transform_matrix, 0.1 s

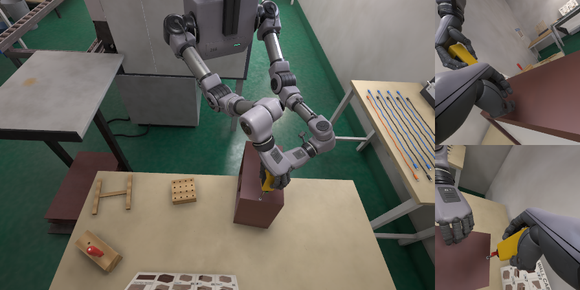R 716 -121 1210, 3 -5 -100, 88 48 0, 29, tips -12 21 118, 22 58 122, 5 72 124, -14 80 122, -32 66 109. L 650 -25 1079, 2 -47 -88, -2 88 -47, 15, tips 15 -33 123, 22 -62 125, 5 -62 125, -12 -63 122, -32 -64 110. Base. Camera 970 -461 1855, -55 27 -79, 41 91 3
right matrix: -0.482 0.876 0.028 0.716 0.874 0.483 -0.049 -0.121 -0.057 0.001 -0.998 1.210; gripper: 0.029; thumb: -0.012 0.021 0.118; index: 0.022 0.058 0.122; middle: 0.005 0.072 0.124; ring: -0.014 0.080 0.122; little: -0.032 0.066 0.109
left matrix: -1.000 -0.020 0.018 0.650 -0.026 0.882 -0.470 -0.025 -0.007 -0.471 -0.882 1.079; gripper: 0.015; thumb: 0.015 -0.033 0.123; index: 0.022 -0.062 0.125; middle: 0.005 -0.062 0.125; ring: -0.012 -0.063 0.122; little: -0.032 -0.064 0.110
base: 0.000 0.000 0.000

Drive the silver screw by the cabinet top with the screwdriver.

right matrix: -0.448 0.894 -0.002 0.712 0.893 0.447 -0.049 -0.122 -0.043 -0.024 -0.999 1.196; gripper: 0.014; thumb: 0.020 0.078 0.092; index: 0.020 0.040 0.113; middle: 0.005 0.053 0.118; ring: -0.013 0.071 0.121
left matrix: -1.000 -0.022 0.015 0.646 -0.027 0.884 -0.468 -0.023 -0.003 -0.468 -0.884 1.068; gripper: 0.042; thumb: 0.008 -0.006 0.125; index: 0.021 -0.062 0.126; middle: 0.005 -0.062 0.126; ring: -0.013 -0.063 0.122; little: -0.031 -0.064 0.110
